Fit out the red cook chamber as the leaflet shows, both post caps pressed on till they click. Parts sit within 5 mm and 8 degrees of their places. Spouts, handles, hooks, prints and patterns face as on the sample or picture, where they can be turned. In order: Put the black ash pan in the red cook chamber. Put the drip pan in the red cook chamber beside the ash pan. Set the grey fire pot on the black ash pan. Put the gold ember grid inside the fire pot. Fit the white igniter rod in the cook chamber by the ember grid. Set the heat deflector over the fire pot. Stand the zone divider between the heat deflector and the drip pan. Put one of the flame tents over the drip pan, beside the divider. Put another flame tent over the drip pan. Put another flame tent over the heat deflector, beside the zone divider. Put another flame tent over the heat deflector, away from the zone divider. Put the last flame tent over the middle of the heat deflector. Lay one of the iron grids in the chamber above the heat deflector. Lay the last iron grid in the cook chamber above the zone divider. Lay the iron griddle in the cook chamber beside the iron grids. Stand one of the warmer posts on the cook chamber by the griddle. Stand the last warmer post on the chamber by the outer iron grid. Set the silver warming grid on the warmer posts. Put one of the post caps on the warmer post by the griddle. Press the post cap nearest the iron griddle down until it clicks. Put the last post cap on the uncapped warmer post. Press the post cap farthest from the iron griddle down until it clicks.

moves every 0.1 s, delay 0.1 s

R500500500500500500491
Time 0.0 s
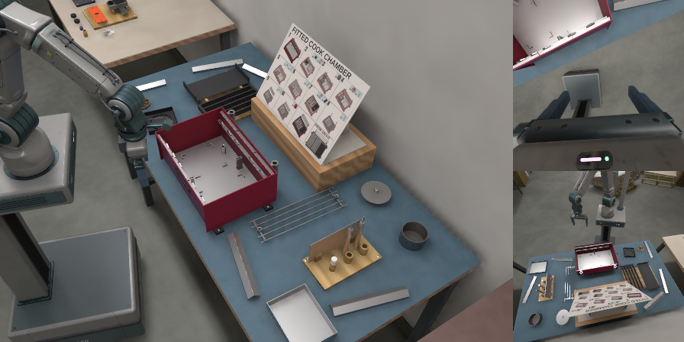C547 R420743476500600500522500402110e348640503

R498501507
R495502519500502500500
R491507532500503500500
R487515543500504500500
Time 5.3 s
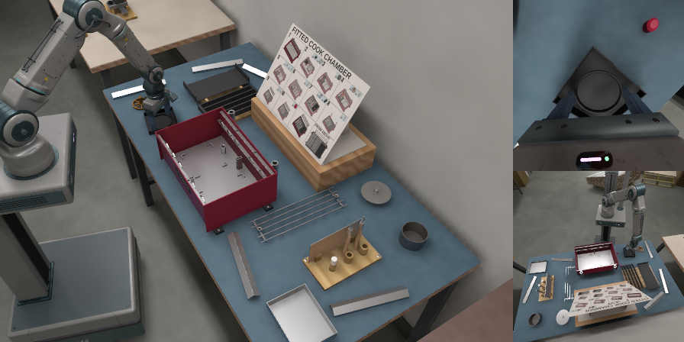C547 R404813604501600500455500410087e372679572

R500497500500500500490
R500487499500500500490
R502474497500499500490
R507460491500498500500
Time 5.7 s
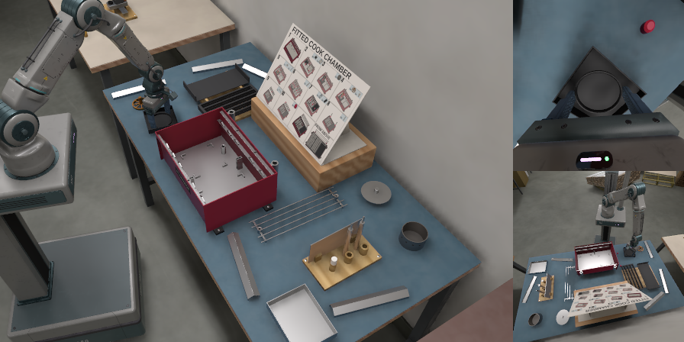C547 R404808604501600500456500410087e371675570

R513453485500498500500
R519452479500498500500
R522456474500497500500
R524459471500497500500
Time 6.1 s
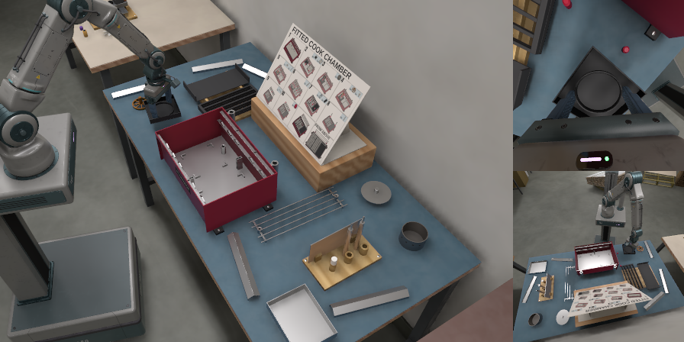C547 R413786594501600500460500408087e368663558

R525462469499497500500
R527465467499496500500
R529467466500496500500
R531470464500496500500
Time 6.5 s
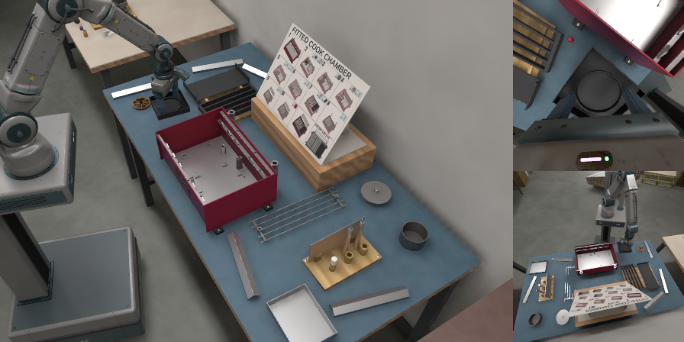C547 R423773581501600499464500407087e368656546

R531473462500496500500
R532478461500496500500e510497474
R533483460500497500500e512500476
R534493459500497500500
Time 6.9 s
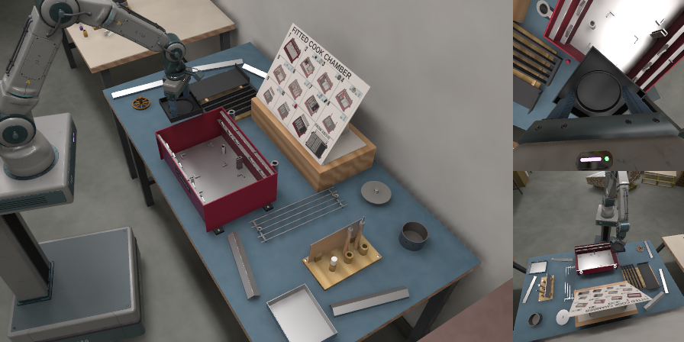C547 R436764564500600499470500405087e371654535

R533505461500497500500
R528523468500497500500
R520539476
R512549486500499500500
